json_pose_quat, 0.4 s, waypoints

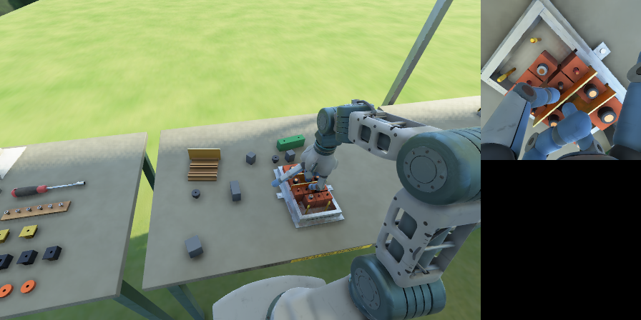R 429 -180 68, 3 0 -100, 100 -2 3, 13, tips 0 -16 157, 129 0 133, 0 16 158, 24 0 99. Base. Camera 19 147 651, 69 -14 -71, -20 -98 0
{"arm": {"position": [0.429, -0.180, 0.068], "rotation": [0.013, 0.713, 0.701, 0.011], "gripper": 0.013, "thumb": [0.000, -0.016, 0.157], "index": [0.129, 0.000, 0.133], "middle": [0.000, 0.016, 0.158], "ring": [0.024, 0.000, 0.099]}, "base": [0.000, 0.000, 0.000]}

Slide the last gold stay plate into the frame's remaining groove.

{"arm": {"position": [0.428, -0.180, 0.081], "rotation": [0.012, 0.713, 0.701, 0.011], "index": [0.128, 0.000, 0.133], "ring": [0.023, 0.000, 0.099]}}
